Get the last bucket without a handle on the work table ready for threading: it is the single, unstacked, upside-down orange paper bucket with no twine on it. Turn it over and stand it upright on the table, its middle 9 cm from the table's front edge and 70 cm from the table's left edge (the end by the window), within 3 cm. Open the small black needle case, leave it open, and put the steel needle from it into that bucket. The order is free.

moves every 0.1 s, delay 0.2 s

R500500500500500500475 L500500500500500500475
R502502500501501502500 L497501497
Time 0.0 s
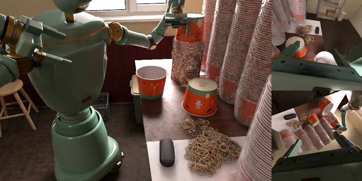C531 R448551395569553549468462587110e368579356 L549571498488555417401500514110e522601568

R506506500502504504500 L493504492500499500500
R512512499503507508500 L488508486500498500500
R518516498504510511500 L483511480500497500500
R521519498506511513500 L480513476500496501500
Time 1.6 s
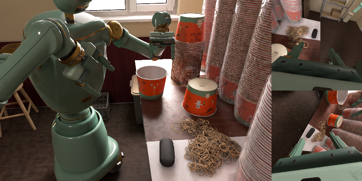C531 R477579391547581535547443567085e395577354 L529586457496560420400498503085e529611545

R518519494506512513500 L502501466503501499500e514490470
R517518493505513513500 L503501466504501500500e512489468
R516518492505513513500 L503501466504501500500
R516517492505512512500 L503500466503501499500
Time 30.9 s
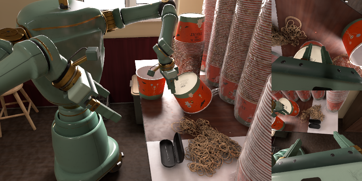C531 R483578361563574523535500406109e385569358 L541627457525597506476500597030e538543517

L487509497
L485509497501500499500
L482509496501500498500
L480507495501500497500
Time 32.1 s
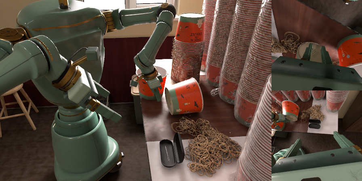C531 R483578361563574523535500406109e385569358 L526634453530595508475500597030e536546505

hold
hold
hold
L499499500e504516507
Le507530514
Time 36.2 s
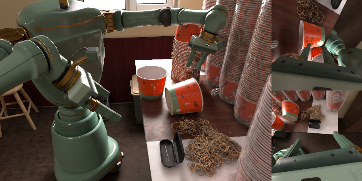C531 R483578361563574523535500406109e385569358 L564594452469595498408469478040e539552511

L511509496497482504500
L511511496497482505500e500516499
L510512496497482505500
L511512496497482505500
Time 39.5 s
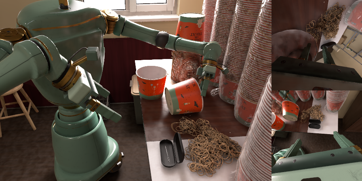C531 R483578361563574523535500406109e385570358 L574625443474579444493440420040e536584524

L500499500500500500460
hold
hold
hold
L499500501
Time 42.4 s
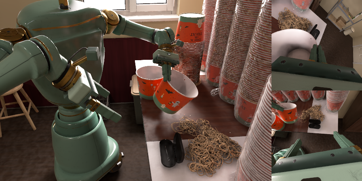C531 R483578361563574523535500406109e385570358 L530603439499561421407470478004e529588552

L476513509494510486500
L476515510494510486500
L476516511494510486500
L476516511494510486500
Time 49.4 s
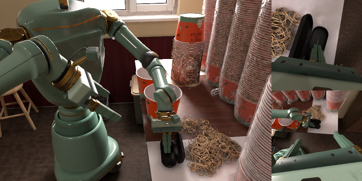C531 R483578361563574523535500406109e385570358 L530655388504586449400501494002e517599487

L499483502
L498476503
L496469504
L494467505
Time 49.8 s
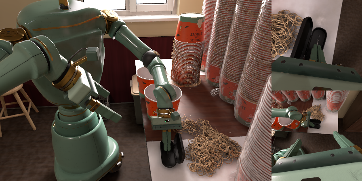C531 R483578361563574523535500406109e385570358 L529649388504586449400501494002e519597488

L495471505
L496479504
L498488502
hold
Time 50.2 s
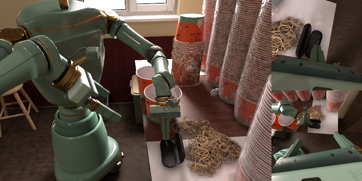C531 R483578361563574523535500406109e385570358 L527637390504586449400501494002e523592491

hold
hold
L500492509499498501500
L502484520499495502500
L504475532500492503500
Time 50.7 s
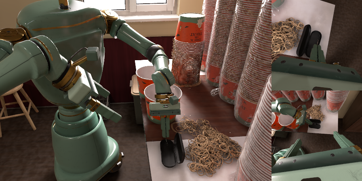C531 R483578361563574523535500406109e385570358 L527636391504586449400500494002e524592492

L505468539500490504500
L505466543501489504500
L505467546502489504500
L504470549504490503500
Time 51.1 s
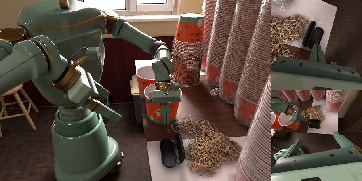C531 R483578361563574523535500406109e385570358 L529625404506585448402496481002e532588506

L504475552507491503500
L503480555512492502500
L502487556515493502500e507479527
L501501552515494502500
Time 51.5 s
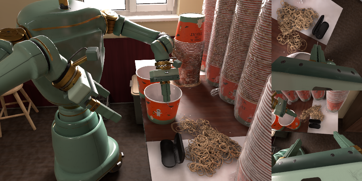C531 R483578361563574523535500406109e385570358 L532614425510589455406494467002e537580520

L501516544513495501500
L501531527509497500500
L501541511
L500546503
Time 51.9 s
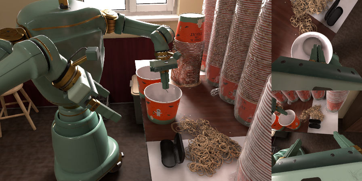C531 R483578361563574523535500406109e385570358 L533616444512596473409500459002e538578529

L499546501
L499545501
L500543501
L500534500
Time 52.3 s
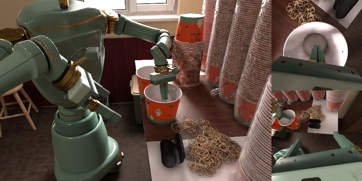C531 R483578361563574523535500406109e385569358 L533635446512596476409501459002e535587531

L500523500
L500514500
L499510501
L499505501
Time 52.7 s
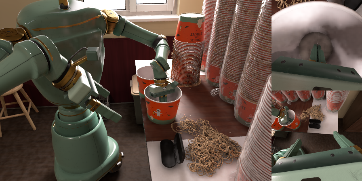C531 R483578361563574523535500406109e385569358 L533648446512596475409501459002e532592531

hold
hold
L500499500500500500523
hold
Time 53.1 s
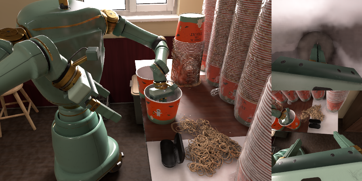C531 R483578361563574523535500406109e385569358 L533650446512596475409501459002e532593531

hold
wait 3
L499498500
L499490500
L500479500
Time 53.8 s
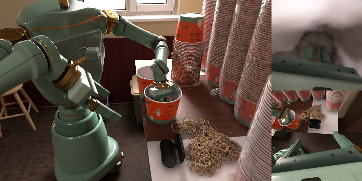C531 R483578361563574523535500406109e385569358 L533650446512596475409501459025e532593531

L500465501
L500455500
L500451500
L499450500
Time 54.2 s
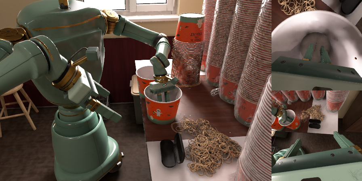C531 R484578361563574523535500406109e385569358 L533637446512596475409501459025e535586531

L499450501499501500500
L498451502497502499500
L495458504492505498500
L493466505488508496500
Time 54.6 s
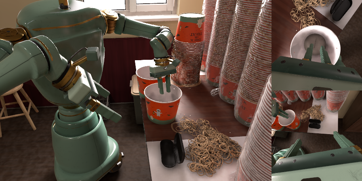C531 R483578361563574523535500406109e385569358 L532616446513595473408501460025e538577531

L492473507486510495500
L493478506486510495500
L494484505488508496500
L495488504491505497500
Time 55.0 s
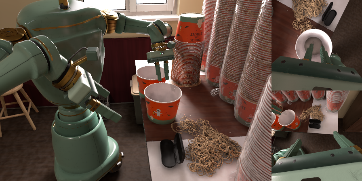C531 R483578361563574523535500406109e385570358 L530604448514588454404500472025e537575542

L497493502495503499500
hold
hold
hold
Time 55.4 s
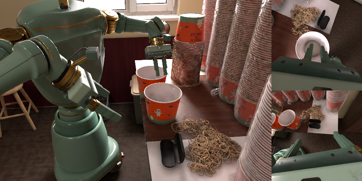C531 R483578361563574523535500406109e385569358 L528601449513583446403500477025e535575547

hold
hold
hold
hold
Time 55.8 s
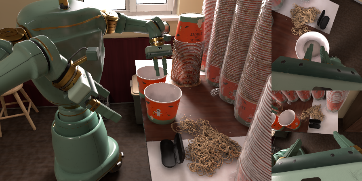C531 R483578361563574523535500406109e385569358 L528601449513583446403500477025e535575547

hold
hold
hold
hold
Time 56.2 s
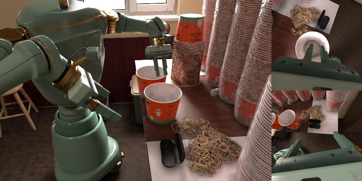C531 R483578361563574523535500406109e385569358 L528601449513583446403500477025e535575547

done
